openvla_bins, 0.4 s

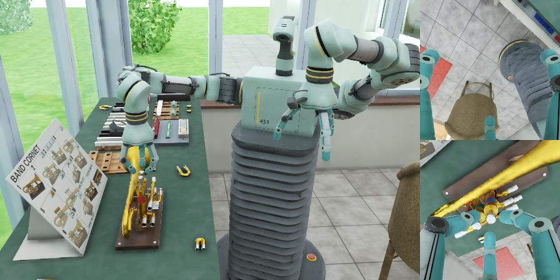R -207 82 1083, 0 91 42, 83 -23 50, 32, tips 0 -24 147, 20 12 147, -21 12 146. L 247 -1 881, 0 90 43, -94 -15 31, 142, tips 0 82 147, 71 -41 147, -71 -41 147. Base. Camera 735, 0 -90 -43

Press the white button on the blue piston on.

131 126 130 128 128 128 57 128 128 128 128 128 128 128 128 128 128 128 128 128 128 128 255 128 128 128 128 128 128 128 128 128 128 128 128
